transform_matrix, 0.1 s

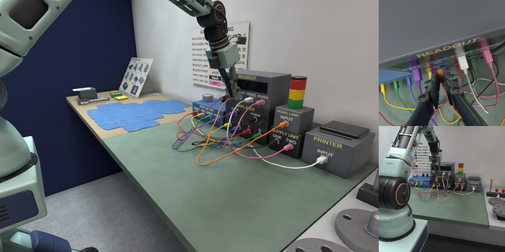R 726 24 181, 40 0 -91, -1 -100 -1, 12. Base. Camera 131 -537 355, 54 77 -35, 81 -58 -3
matrix: 0.915 -0.013 0.404 0.726 -0.017 -1.000 0.005 0.024 0.404 -0.011 -0.915 0.181; gripper: 0.012
base: 0.000 0.000 0.000

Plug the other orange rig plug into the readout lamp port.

matrix: 0.914 -0.013 0.405 0.732 -0.016 -1.000 0.005 0.024 0.405 -0.012 -0.914 0.181; gripper: 0.000
